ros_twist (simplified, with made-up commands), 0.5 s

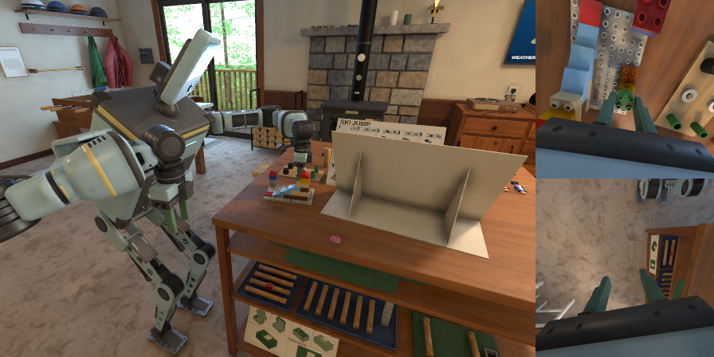R 400 -285 150, 0 1 -100, -18 98 1, 50. L 545 271 59, -1 0 -100, -17 99 1, 30. Base. Camera 839 -710 540, -37 82 -43, 91 41 0

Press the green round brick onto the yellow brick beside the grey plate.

right_twist: {linear: {x: 0.000, y: 0.000, z: 0.000}, angular: {x: 0.00, y: 0.00, z: 0.00}}
right_gripper: {position: 0.050}
left_twist: {linear: {x: -0.002, y: 0.000, z: -0.011}, angular: {x: 0.00, y: -0.01, z: 0.02}}
left_gripper: {position: 0.000}
cmd_vel: {linear: {x: 0.000, y: 0.000}, angular: {z: 0.000}}
